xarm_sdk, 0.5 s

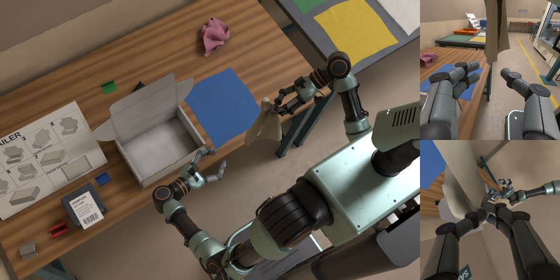R 393 -43 1171, 9 77 -63, -83 41 38, 0, tips 0 -14 143, 12 -2 144, -12 -1 146. L 392 169 1019, 15 -98 -15, -99 -15 -2, 34, tips 0 26 146, 12 -25 147, -12 -25 147. Base. Camera 18 547 2476, 28 -25 -93, -54 -84 6
right.set_servo_cartesian([392.6, -42.9, 1171.0, 148.9, 42.2, -138.5])
right.set_gripper_position(0)
right.move_thumb(0.0, -14.4, 143.4)
right.move_index(11.5, -2.2, 144.3)
right.move_middle(-11.5, -0.6, 146.2)
left.set_servo_cartesian([392.5, 168.9, 1018.9, -172.2, -81.5, -89.2])
left.set_gripper_position(231)
left.move_thumb(0.0, 26.3, 145.8)
left.move_index(11.5, -25.1, 146.8)
left.move_middle(-11.5, -25.1, 146.9)
base.move(0.0, 0.0, 0.0)

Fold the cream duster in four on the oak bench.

right.set_servo_cartesian([392.6, -42.9, 1171.1, 148.9, 42.2, -138.5])
right.move_thumb(0.0, 9.8, 130.3)
right.move_index(11.5, -19.2, 133.8)
right.move_middle(-11.5, -21.7, 133.4)
left.set_servo_cartesian([385.9, 131.7, 1013.7, -165.8, -78.7, -90.2])
left.set_gripper_position(377)
left.move_thumb(0.0, 37.1, 145.8)
left.move_index(11.5, -36.0, 146.8)
left.move_middle(-11.5, -35.9, 146.9)
base.move(0.1, 0.0, 0.0)
